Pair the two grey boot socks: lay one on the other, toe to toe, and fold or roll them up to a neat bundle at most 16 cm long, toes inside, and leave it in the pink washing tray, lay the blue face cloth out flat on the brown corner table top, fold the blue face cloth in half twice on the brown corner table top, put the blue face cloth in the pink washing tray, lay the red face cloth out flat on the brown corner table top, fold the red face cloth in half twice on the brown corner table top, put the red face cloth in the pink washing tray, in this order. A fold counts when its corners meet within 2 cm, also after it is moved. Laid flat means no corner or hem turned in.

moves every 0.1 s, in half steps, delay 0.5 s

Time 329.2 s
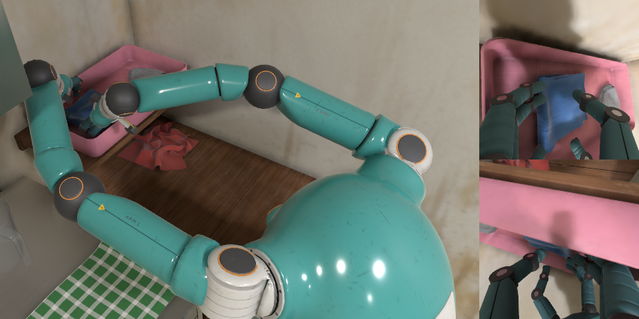C543 R414685489450567555451531419040t500471646i512528647m488528646e518645464 L395683499494576565554448566040t500529646i512472646m488472646e431663398

R531474495473500496500 L526478493490500499500
R525480496478500496500 L522482495493500499500
R519486497484500495500 L512488493496500500500
R511494499492500498500 L507494496
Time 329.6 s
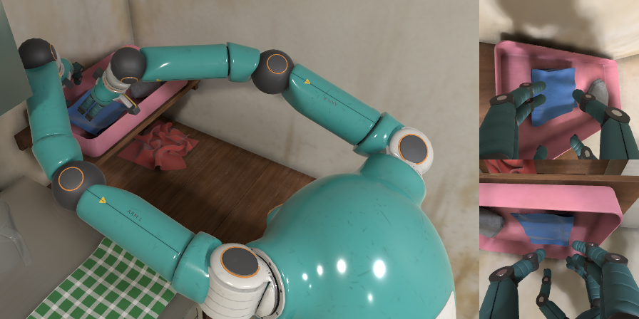C543 R418674487449575542449514415040t500471646i512528647m488528646e521640467 L400674497495579561553450569040t500529646i512472646m488472646e432657398

hold
hold
hold
hold
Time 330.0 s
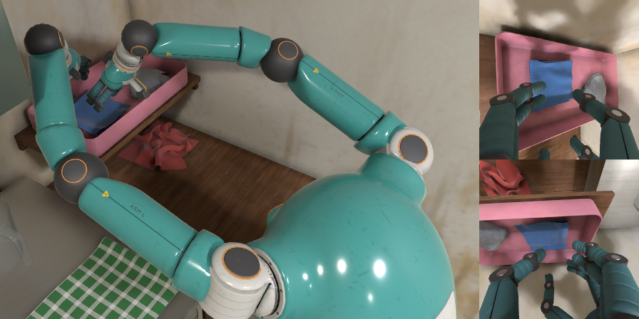C543 R424669486451583527449498414040t500471646i512528647m488528646e526636472 L405669495495582556553454572040t500529646i512472646m488472646e433653399

hold
R504500503 L502504504499492494500t500492500i500508500m500508500
R507500505 L503510505499484489500t500488500i500512500m500512500
R510500510 L505514509500476487500t500488500i500512500
R513500511 L504516512499470482500t500488500i500512500m500512500
R513500511 L504518512500466479500t500496499i500503499m500503499
